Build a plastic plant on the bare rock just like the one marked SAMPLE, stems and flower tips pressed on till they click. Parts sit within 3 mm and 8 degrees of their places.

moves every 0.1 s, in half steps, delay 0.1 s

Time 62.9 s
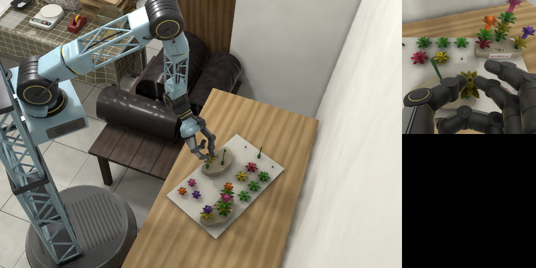C552 R520869512553561442427498432009t500485675i530532678m500517679r470475619e476713535

hold
hold
hold
R500502500500502500500
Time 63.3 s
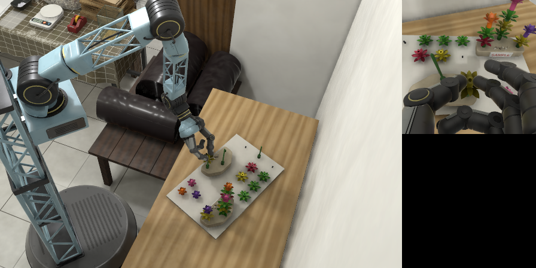C552 R520870512554561442428498431009t500485675i530532678m500517679r470475619e476714535

R502506500
R502510500500502500500
R500510500
R500510500
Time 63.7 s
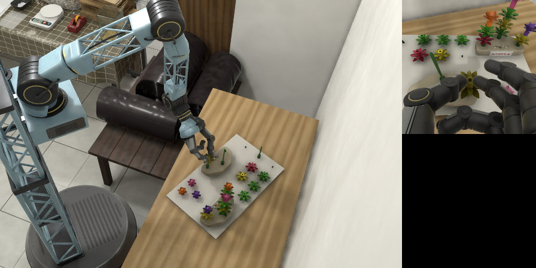C552 R520871512553561441427498432009t500485675i530532678m500517679r470475619e477715535

R500510500
hold
hold
hold
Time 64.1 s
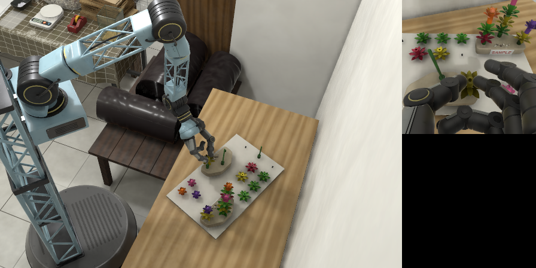C552 R520873512553561441427498432009t500485675i530532678m500517679r470475619e478717536

R500512500
R500526500
R500534500
R498536500
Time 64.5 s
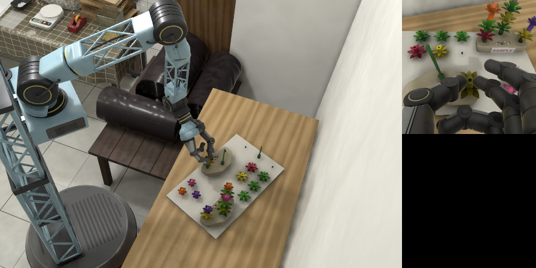C552 R520877512553561441427498432009t500485675i530532678m500517679r470475619e479719536

R498528500
R500518500502498500500
R500508500
R498502500500500500500
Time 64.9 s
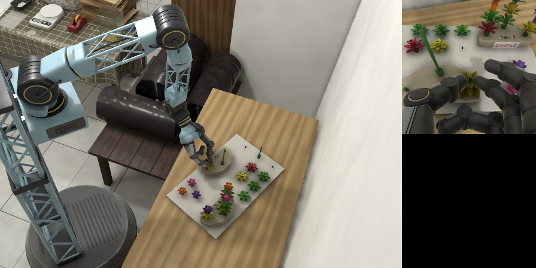C552 R520882512553561442427498432009t500485675i530532678m500517679r470475619e481725537

R500502500t500497501m500497499
R500502500t500496502m500495498
Rt500492501m500499499
Rt500495499m500502500
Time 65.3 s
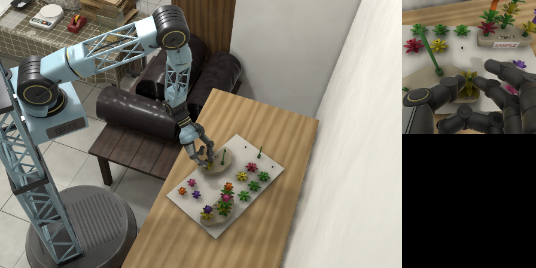C552 R520882512553561442427498432010t500482676i530532678m500516678r470475619e481725537

Rt500495498m500505500
Rt500495498m500506501
Rt500496498m500507502
Rt500498499
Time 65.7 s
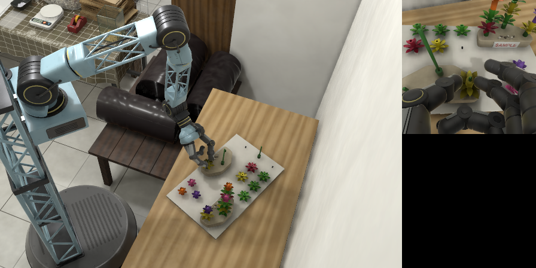C552 R520882512553561442427498432019t500477675i530532678m500519678r470475619e481725537

Rt500501501m500502502
Rt500502502m500499501
Rm500495500
Rt500502501m500493498
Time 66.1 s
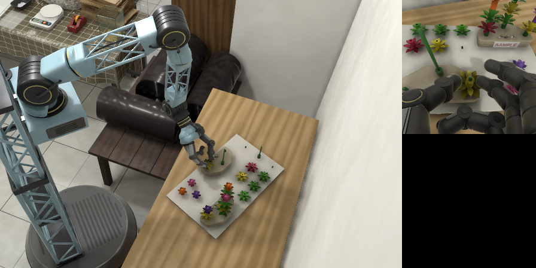C552 R520882512553561442427498432022t500477675i530532678m500522680r470475619e481725537

Rm500493498
Rm500495498
Rm500497499
Rm500500499
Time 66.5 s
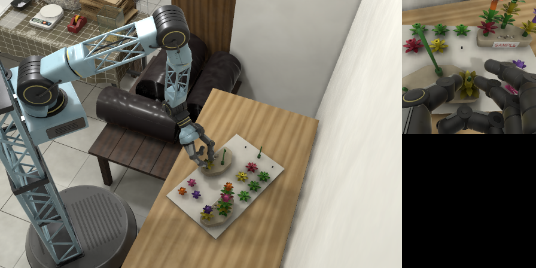C552 R520882512553561442427498432017t500478676i530532678m500517679r470475619e481725537

R500494500m500502499
R502484498500498500500m500504500
R510466482502492500500m500503500
R520452464502484502500
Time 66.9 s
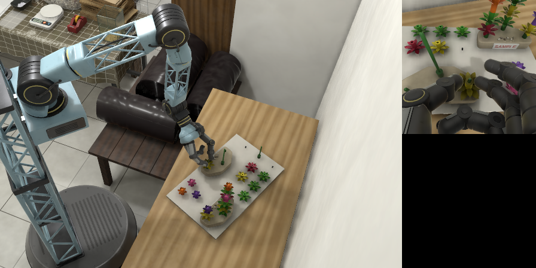C552 R520880512554561442428498431018t500478676i530532678m500520678r470475619e480724537

R536446444504478502500t500499500
R556450434504472502500
R574462435504470504500
R586478445504470506500
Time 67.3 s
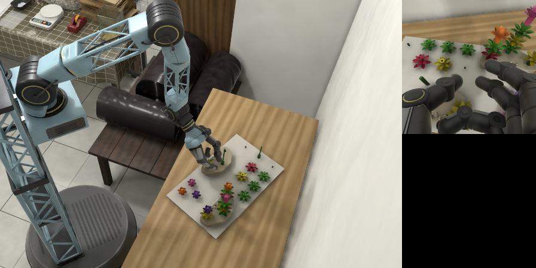C552 R528870502561563452439499421020t500478676i530532678m500520678r470475619e477712525

R594498459504472506500
R596518469506472504500
R594538479506470504500
R590552487504470504500
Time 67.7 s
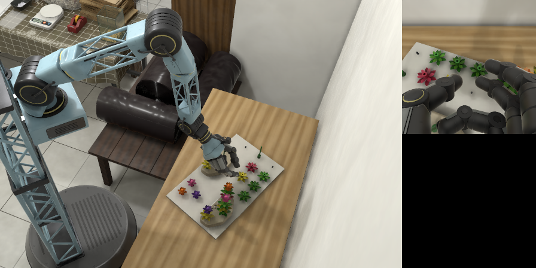C552 R550870493567567469459499409020t500477676i530532678m500521678r470475619e477710511

R580560493502472504500
R568562496504474502500
R550550494504482500500
R534536494502490500500
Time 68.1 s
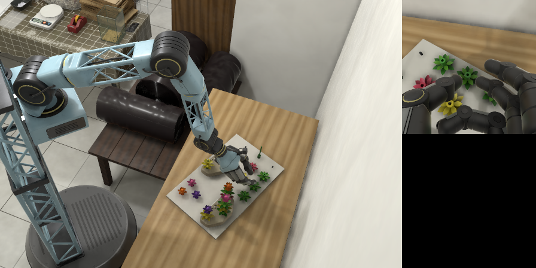C552 R566883491570570483477499403020t500477676i530532678m500521678r470475619e482723500

R518518500
hold
hold
hold
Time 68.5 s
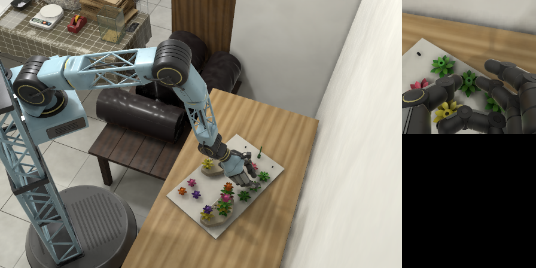C552 R569886491570570485479500402020t500477676i530532678m500521678r470475619e484728496

R506508500
R510518498
R510524496
R508526496
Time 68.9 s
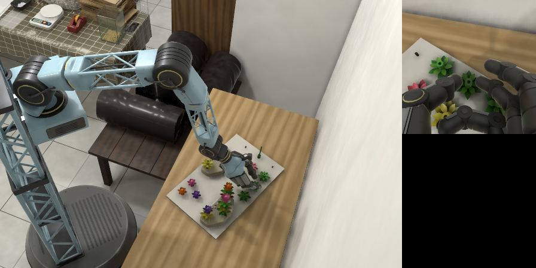C552 R571888490570570485479500402020t500477676i530532678m500521678r470475619e485730496

R504520498
R502512500
hold
hold
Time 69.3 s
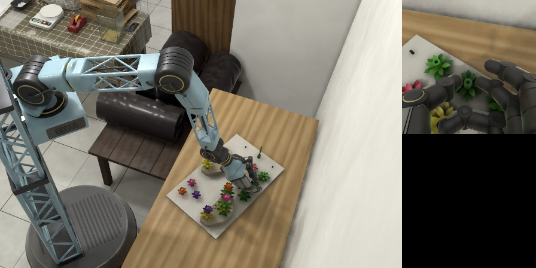C552 R572892490570570485479500402020t500477676i530532678m500521678r470475619e486735495

hold
R500500500t500506500m500495500
hold
Rm500495500
hold
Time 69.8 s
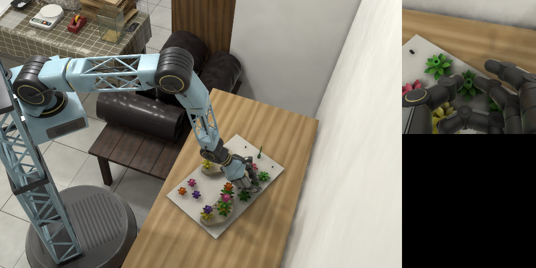C552 R572892490570570485479500402013t500481676i530532678m500517678r470475619e486735495

Rt500502500m500497500
Rt500503500m500496499
Rt500504500m500494498
Rt500504499m500493497
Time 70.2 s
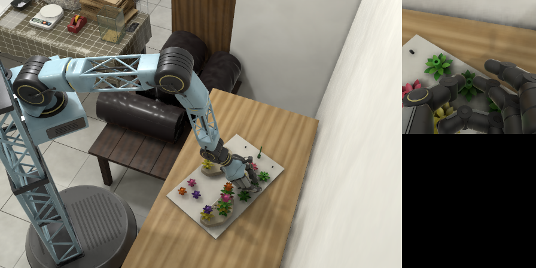C552 R572892490570570485479500402010t500483676i530532678m500516679r470475619e486735495

Rt500504499
Rt500504498
hold
hold
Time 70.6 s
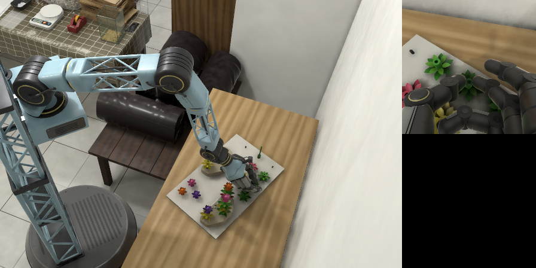C552 R572892490570570485479500402009t500483676i530532678m500515678r470475619e486735495

R500490500
R500480500
R500470500
R498464502500502500500
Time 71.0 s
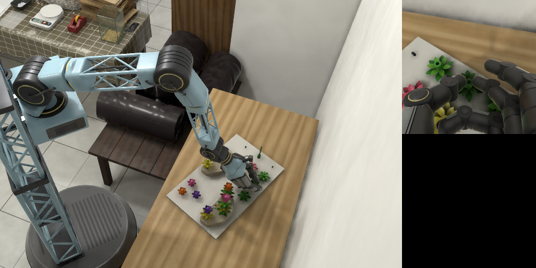C552 R572890490570570485479500402009t500483676i530532678m500515678r470475619e485733495

R494456508500512500500
R484454514500522500500
R480452522500530500500
R476454524498534500500
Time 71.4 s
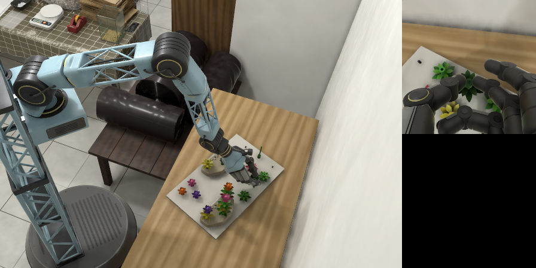C552 R569880492568570478469501405009t500483676i530532678m500515678r470475619e483725501

R474456526498534500500
R472456528498536502500
R470458528498536502500
R470458530498536500500
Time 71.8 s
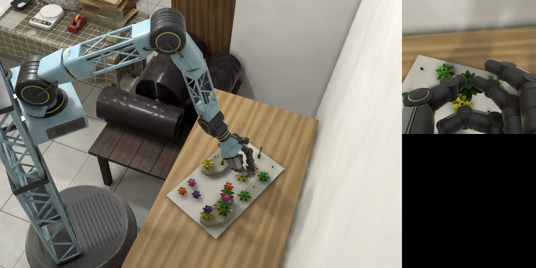C552 R564871497561570462447501415009t500483676i530532678m500515678r470475619e480716521

R468458530498536500500
R468458530498536502500
R466460532498536502500
R466462532496536502500
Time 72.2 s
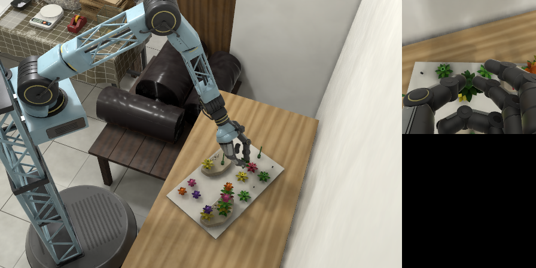C552 R557862503550570448428500431009t500483676i530532678m500515678r470475619e474710536

R464468532498536502500
R464472534498536502500
R464476530498536502500
R464484530498534502500
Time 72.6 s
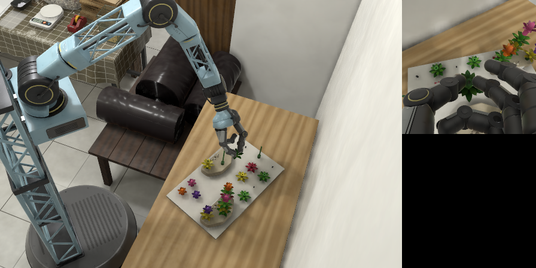C552 R549855509535569437413499451009t500483676i530532678m500515678r470475619e471706541

R466494528498532502500
R468500526498530502500
R470504524500524502500
R472506520500516502500
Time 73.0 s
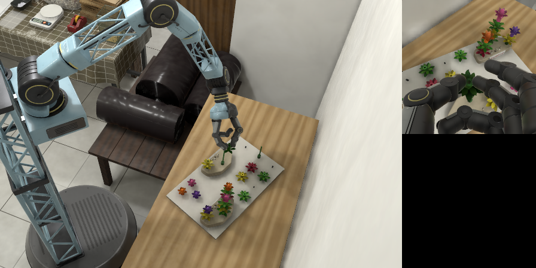C552 R541854515519569430404498472009t500483676i530532678m500515678r470475619e471707543

R482504510
R494502504
hold
hold
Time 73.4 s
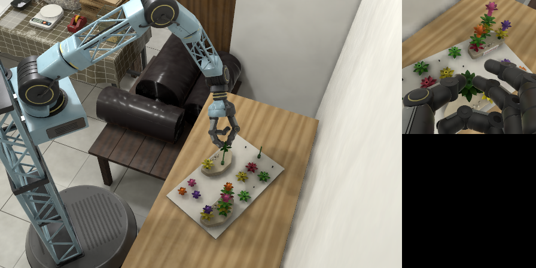C552 R538854517516569429403498476009t500483676i530532678m500515678r470475619e471708544

hold
R502502502496504502500
R502506504492506504500
R502508504
R502508502
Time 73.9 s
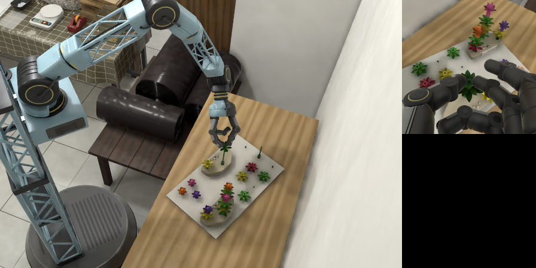C552 R539855517513567427402495479009t500483676i530532678m500515678r470475619e472711545

R500506498
R500508498
R500508500
R500506500
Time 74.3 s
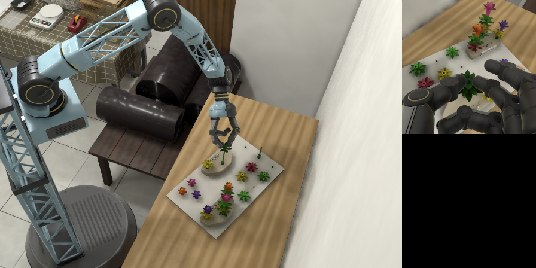C552 R539857517512567427402495479009t500483676i530532678m500515678r470475619e473713546

hold
R500502500
hold
hold
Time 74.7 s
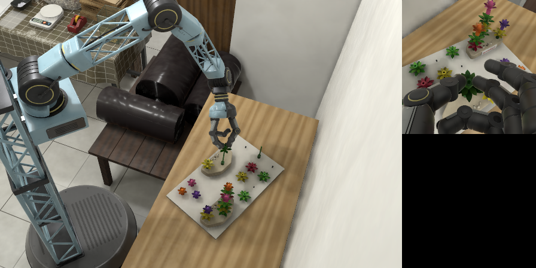C552 R539858517512567427402495479009t500483676i530532678m500515678r470475619e473713546

R500516500
R500534500
R500548500
R500556500
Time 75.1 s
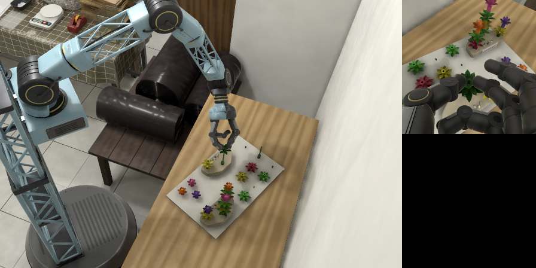C552 R539861517512567427402495479009t500483676i530532678m500515678r470475619e474716546

R500558500
R498558500
R498552500e510542516
R500544500
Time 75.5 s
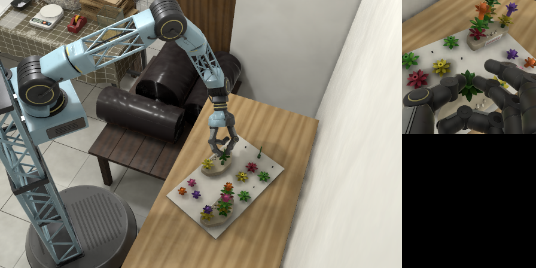C552 R539873517512567427402495479009t500484676i530532678m500515678r470475619e478726548

R500534500
R500524500
R500512500
hold
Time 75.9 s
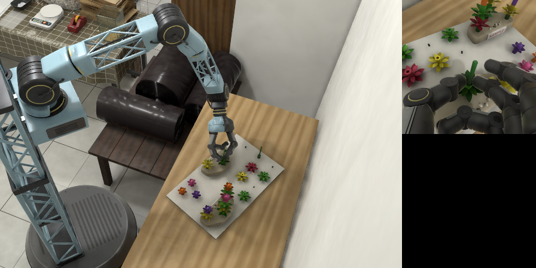C552 R539881517512567426402495479009t500484676i530532678m500515678r470475619e480733550

hold
R500502502
Rt500493500m500504500
Rt500494499
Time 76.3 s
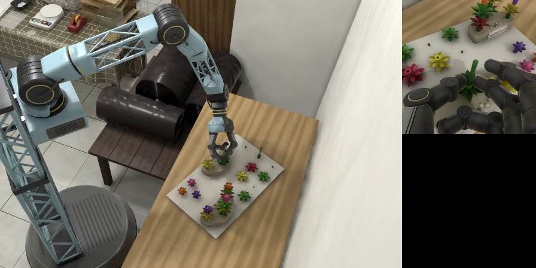C552 R539881517512567427402495479009t500484676i530532678m500516678r470475619e480733550

hold
Rt500495499m500504500
Rt500493500m500505500
hold
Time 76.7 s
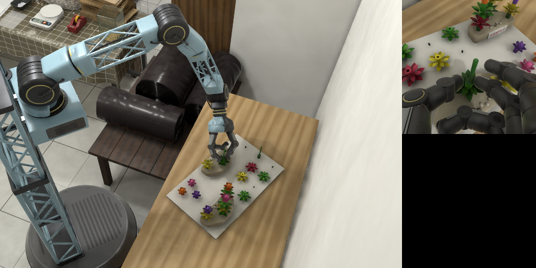C552 R539881517512567427402495479016t500479675i530532678m500518678r470475619e480733550

hold
hold
Rt500505502m500498501
Rt500504503m500496501
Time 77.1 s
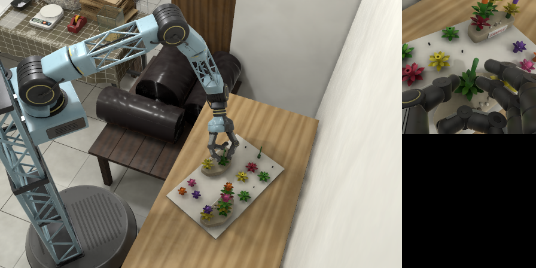C552 R539881518512567427402495479025t500474675i530532678m500521677r470475619e480733550

hold
Rt500505501m500497501
Rt500507500
R498500498t500505498m500501500
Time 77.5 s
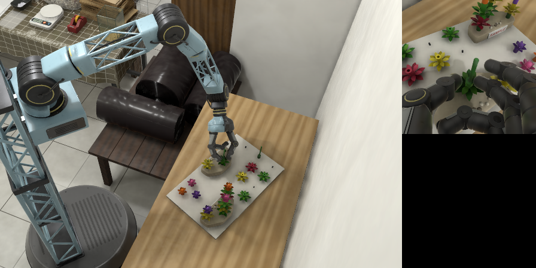C552 R539881518513567427402495479017t500477678i530532678m500517679r470475619e480733550

R498494498t500500499m500503500
R500488504t500497499
R498484528496498498500t500497499
R500486552494494496500t500497500
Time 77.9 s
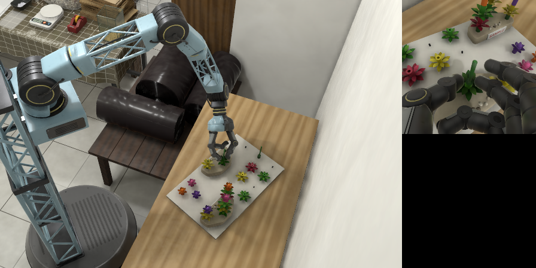C552 R539880518513567427402495479017t500479676i530532678m500519679r470475619e479732550

R510496556494492496500t500499500
R512500528496494498500t500499500m500501499
hold
hold
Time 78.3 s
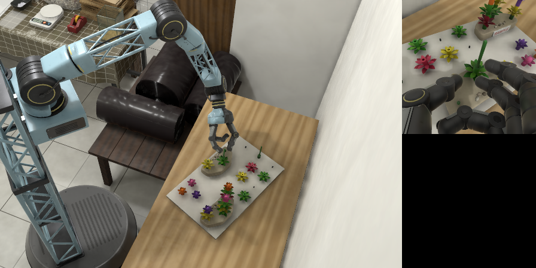C552 R540879527517564425403496475019t500478676i530532678m500520678r470475619e477733557

hold
R514502518498498498500
R534504534496494498500
R560516540492488496500
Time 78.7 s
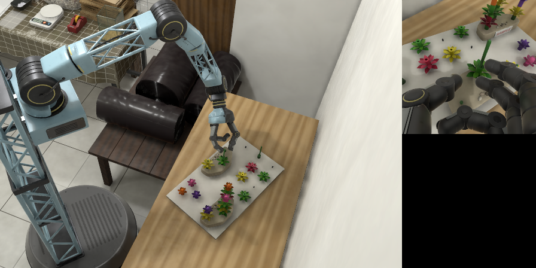C552 R542879529519563425404497473020t500477676i530532678m500521678r470475619e477734557

R582528533488484494500
R594536523486480492500
R598536519488480490500
R592532513490480490500
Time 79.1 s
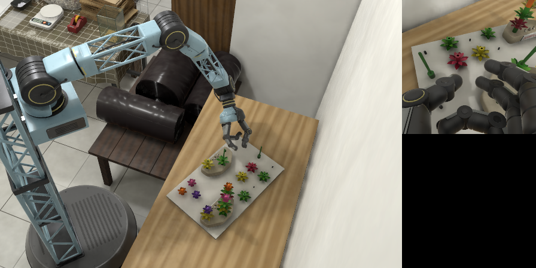C552 R560884535529556422407497463021t500477676i530532678m500521678r470475619e479749562

R584530509492480492500
R568526506494484494500
R548518502498490494500
R524508500500494496500
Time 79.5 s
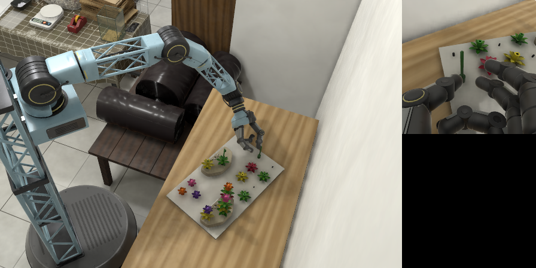C552 R577890538540550423411499454021t500477676i530532678m500521678r470475619e480766563

R508500500
hold
hold
R504506492
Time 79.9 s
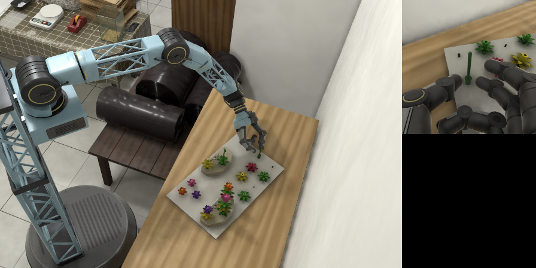C552 R579891538542550424412500452021t500477676i530532678m500521678r470475619e480769563

R508510484
R510514480
R512514482500498500500
R510510486
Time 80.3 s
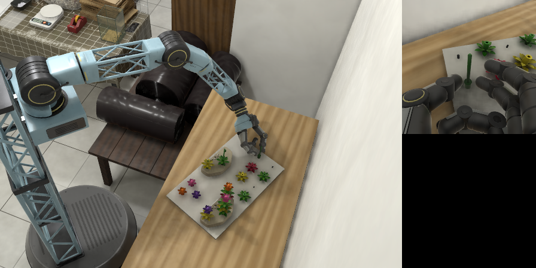C552 R580893535542550424412500452021t500477676i530532678m500521678r470475619e480771562

R506506490
hold
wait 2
Rt500504501m500497501
hold
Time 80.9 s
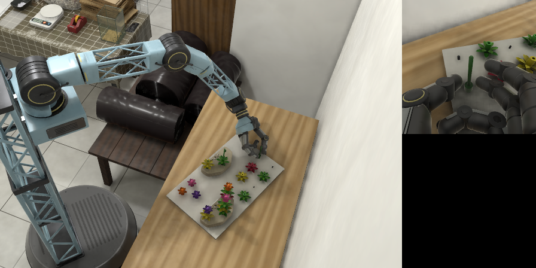C552 R582894533542550424413500451021t500477676i530532678m500521678r470475619e481773560

Rt500505501
Rt500506500m500497501
Rt500505499m500497500
Rm500497500
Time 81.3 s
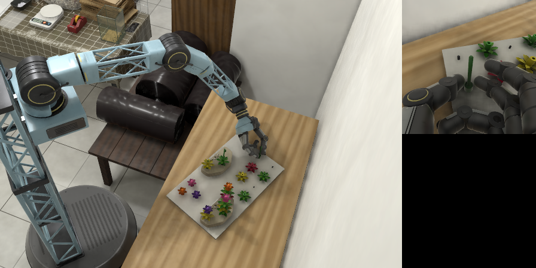C552 R582894533542550424413500451013t500482677i530532678m500518679r470475619e481773560

Rm500496499
Rm500496500
Rm500496499
hold
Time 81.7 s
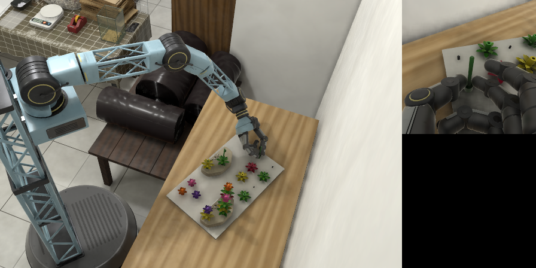C552 R582894533542550424413500451006t500485676i530532678m500514679r470475619e481773560

Rm500498499
Rm500497500
Rm500496499
Rt500501499m500496499
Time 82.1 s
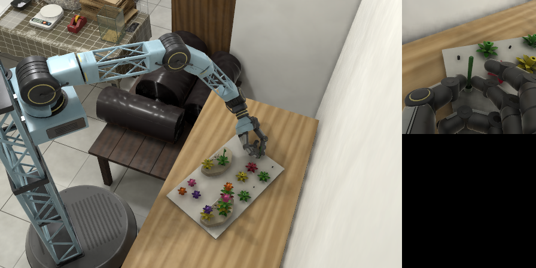C552 R582894533542550424413500451004t500485676i530532678m500512678r470475619e481773560

Rm500495498
Rt500502499
Rm500496498
Rt500503499
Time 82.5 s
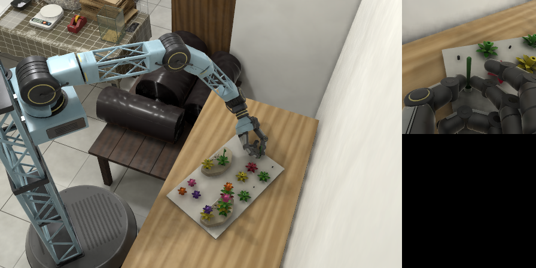C552 R582894533542550424413500451003t500485676i530532678m500510678r470475619e481773560

Rm500498499
R500498500
R500488500
R500476500e498474508
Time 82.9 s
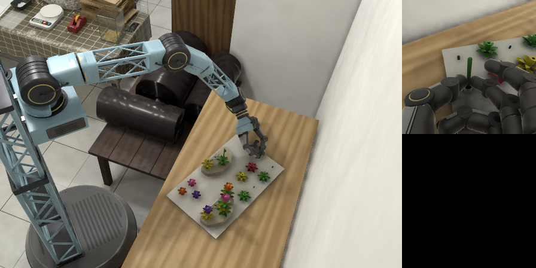C552 R582894533542550424413500451003t500485676i530532678m500511678r470475619e481772560

R500462500
R496456500
R470464500
R442472502
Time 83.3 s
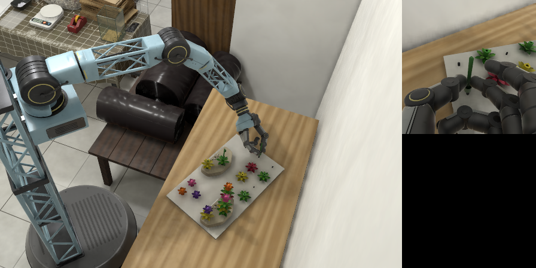C552 R581887533543550424413500451003t500485676i530532678m500511678r470475619e481765561

R420478505
R412480503500502500500
R408484503502502500500
R408486503e472444532
